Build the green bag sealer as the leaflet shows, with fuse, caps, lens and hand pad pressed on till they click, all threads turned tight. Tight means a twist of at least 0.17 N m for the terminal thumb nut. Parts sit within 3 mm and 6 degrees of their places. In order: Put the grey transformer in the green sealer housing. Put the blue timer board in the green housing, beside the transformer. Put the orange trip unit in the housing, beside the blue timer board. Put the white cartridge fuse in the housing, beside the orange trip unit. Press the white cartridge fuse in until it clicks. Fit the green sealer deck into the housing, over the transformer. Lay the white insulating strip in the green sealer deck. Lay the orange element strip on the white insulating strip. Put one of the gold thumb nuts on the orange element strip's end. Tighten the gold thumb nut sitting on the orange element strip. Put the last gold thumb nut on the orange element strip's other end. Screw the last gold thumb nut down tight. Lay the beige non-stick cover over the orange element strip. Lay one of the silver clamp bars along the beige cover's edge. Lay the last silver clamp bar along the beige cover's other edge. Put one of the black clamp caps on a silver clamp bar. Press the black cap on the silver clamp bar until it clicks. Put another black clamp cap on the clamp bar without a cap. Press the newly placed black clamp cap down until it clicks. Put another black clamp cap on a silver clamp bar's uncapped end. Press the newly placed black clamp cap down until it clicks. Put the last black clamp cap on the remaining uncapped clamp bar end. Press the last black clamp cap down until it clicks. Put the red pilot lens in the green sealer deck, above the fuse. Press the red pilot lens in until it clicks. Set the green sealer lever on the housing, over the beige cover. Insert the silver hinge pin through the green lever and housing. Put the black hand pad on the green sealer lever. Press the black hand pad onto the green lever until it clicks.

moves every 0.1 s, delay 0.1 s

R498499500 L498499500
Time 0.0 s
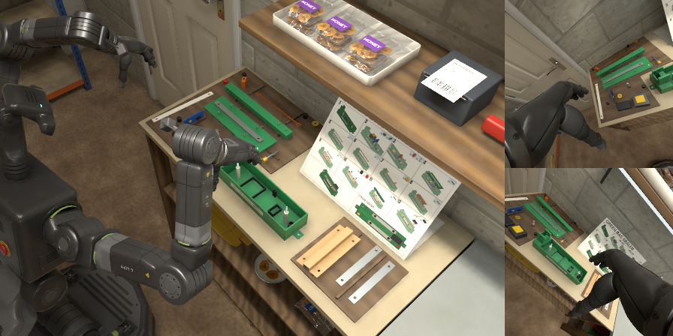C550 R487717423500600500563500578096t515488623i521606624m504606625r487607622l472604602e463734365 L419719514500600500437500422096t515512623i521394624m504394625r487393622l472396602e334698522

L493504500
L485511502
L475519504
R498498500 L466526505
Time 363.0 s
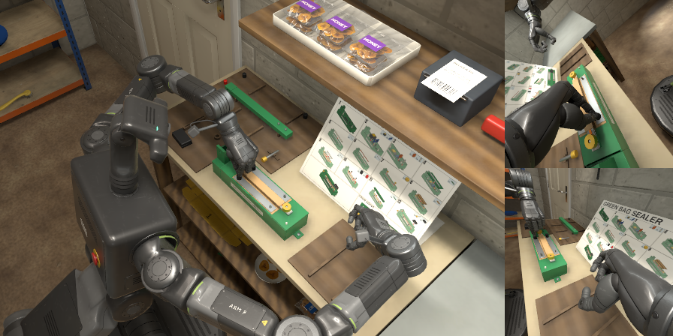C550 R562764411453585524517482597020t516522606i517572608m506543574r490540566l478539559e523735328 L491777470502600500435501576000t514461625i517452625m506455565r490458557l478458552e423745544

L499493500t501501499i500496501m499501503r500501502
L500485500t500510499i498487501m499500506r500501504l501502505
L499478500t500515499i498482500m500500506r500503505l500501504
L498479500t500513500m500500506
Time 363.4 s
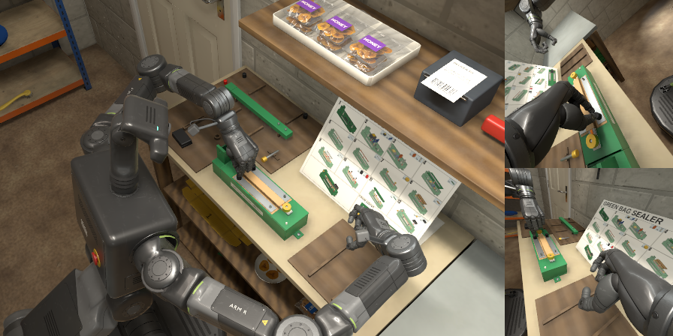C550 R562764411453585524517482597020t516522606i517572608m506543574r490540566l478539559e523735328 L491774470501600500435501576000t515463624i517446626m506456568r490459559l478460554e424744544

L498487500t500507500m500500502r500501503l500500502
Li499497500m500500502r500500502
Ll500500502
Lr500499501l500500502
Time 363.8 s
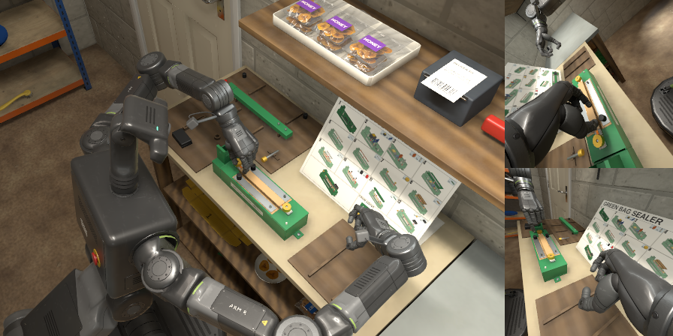C550 R562764411453585524516482597020t516522606i517572608m506543574r490540566l478539559e523735328 L491769470502600500435501576016t515475624i515431625m506456573r490461564l478461558e424741544

Lt500499500r500499501
L502501505500497500500r500499501
L507502512500493499500
L516504526499486499500e490500503
L524505538499479498500e487500504
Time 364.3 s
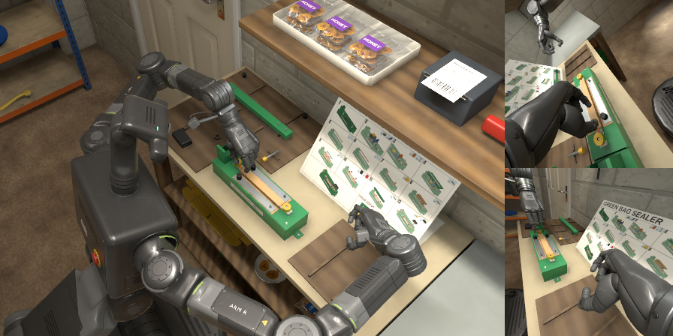C550 R562764411453585524516482597020t516522606i517572608m506543574r490540566l478539559e523735328 L493770472502600500432501573016t515474624i515431626m506456574r490460566l478461560e423742544

L531507549500474497500e488501504
L535509554500471497500e493503502
L537509556500469497500
L537508556500468496500
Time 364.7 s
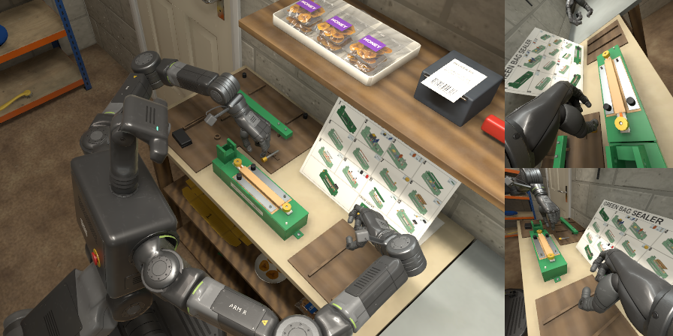C550 R562764411453585523516482597020t516522606i517572608m506543574r490540566l478539559e523735328 L505773490504600500412504547016t515474624i515431626m506456574r490460566l478461560e419742545

L537509556500468496500
L538509556500468496500
L538509556500469497500e518501494
L537509555500469497500e522500492
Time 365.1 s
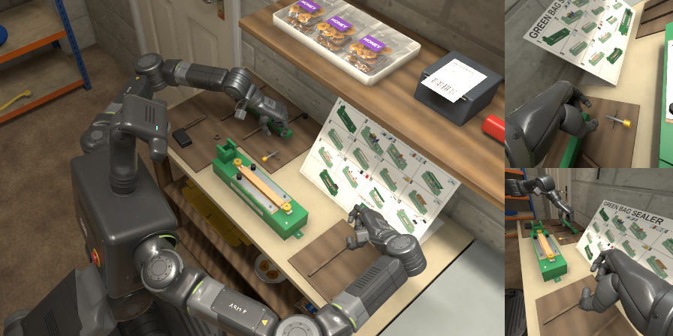C550 R562764411453585524516482597020t516522606i517572608m506543574r490540566l478539559e523735328 L518776510508600502401507510016t515474624i515431626m506456574r490460566l478461560e421744545

L537507556500469496500e527501490
L537508554500469496500e532503487
L535507550500471497500e533502484
L531506544501474497500
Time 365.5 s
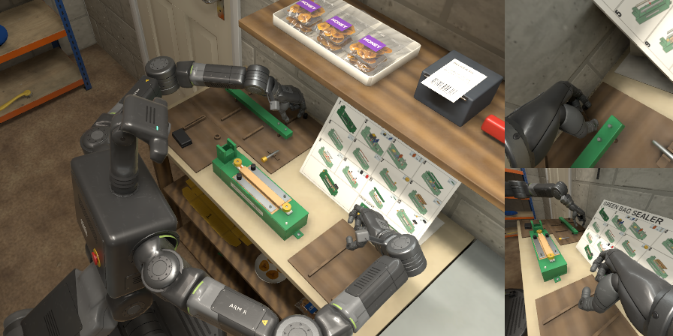C550 R562764411453585523517482597020t516522606i517572608m506543574r490540566l478539559e523735328 L536780535510599505408511463016t515474624i515431626m506456574r490460566l478461560e431744541

L523507535501480497500
L516510524501486498500
L508512513501492499500
L503513505
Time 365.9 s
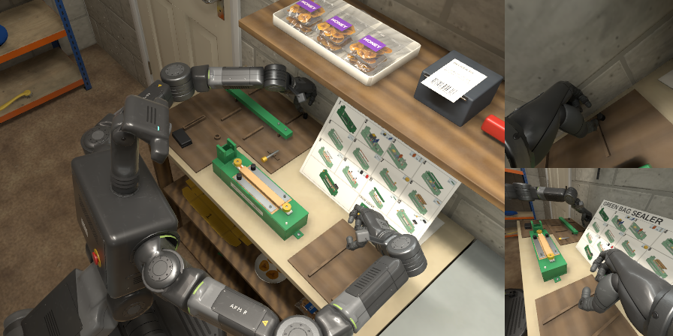C550 R562764411453585524516482597020t516522606i517572608m506543574r490540566l478539559e523735328 L546784550510599508423513438016t515474624i515431626m506456574r490460566l478461560e442745535

L500512502500499500500
L500509502
hold
Li500496500
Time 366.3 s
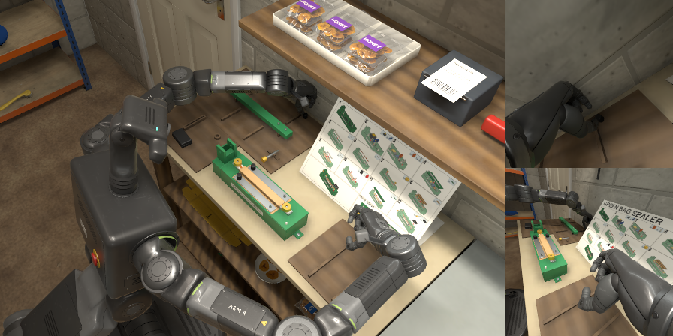C550 R561764411453585524516482597020t516522606i517572608m506543574r490540566l478539559e523735328 L547788551511599509425515436014t515474624i515434625m506456574r490460566l478461560e443747534

Li500495500
hold
Li499493501
hold
Li499492501
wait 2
Li499493500
L500503501i499492500
L499510501m500501501
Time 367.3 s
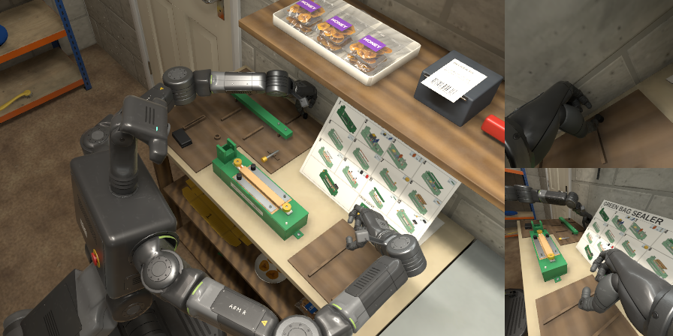C550 R561764411453585524516482597020t516522606i517572608m506543574r490540566l478539559e523735329 L547788551512599510425515436014t515474624i515434625m506456574r490460566l478461560e443748534

L498518501498500502500i500492501
L499521502i500493501
L499516502
L499509502
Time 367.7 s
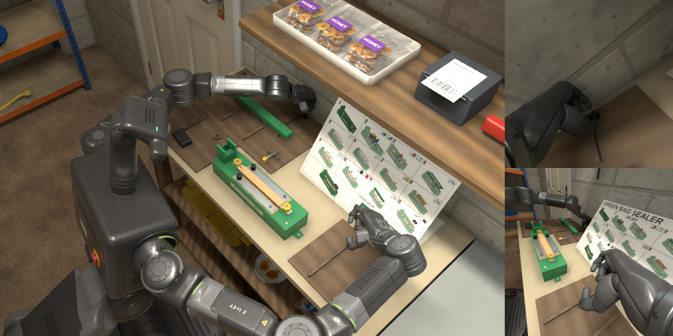C550 R562764411453585524516482597020t516522606i517572608m506543574r490540566l478539559e523735329 L547793551512599509425515436015t515474624i515431626m506457575r490460566l478461560e443750534

Lt500498500i500502500
Lt500497501i500505500
Li500506500
Lt500496500i500506499
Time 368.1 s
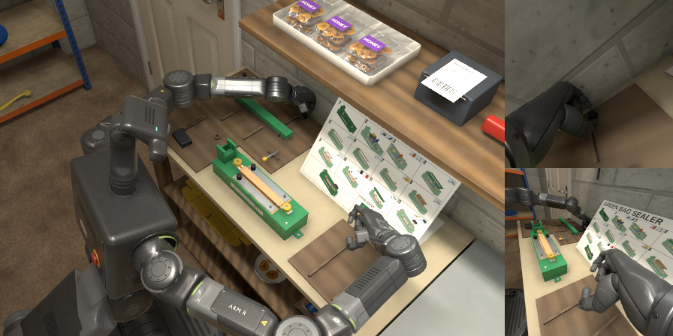C550 R561764411453585524516482597020t516522606i517572608m506543574r490540566l478539559e523735329 L547794551512599509425515436015t515474624i515431626m506457575r490460566l478461560e443751534

Lt500493500i500506500
Li501505500
Lt500493499i501504500
L499506501t500491499i501506500
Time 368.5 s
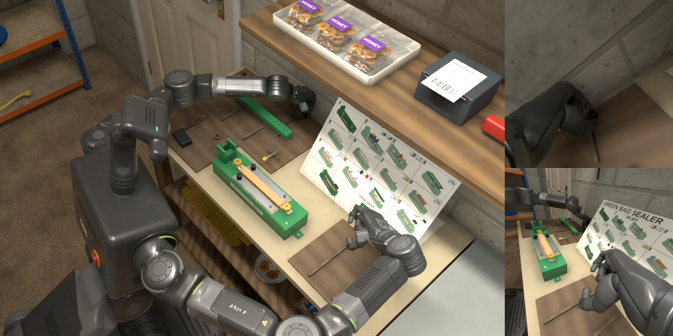C550 R561764411453585524516482597020t516522606i517572608m506543574r490540566l478539559e523735329 L547794551510599508425513436010t515473625i515439626m506457575r490460566l478461560e444751534

Lt500491499i500505500
Li501506500
Lt500493498i500504498
Lt500489497i501509497m500500498r500500499l501500499
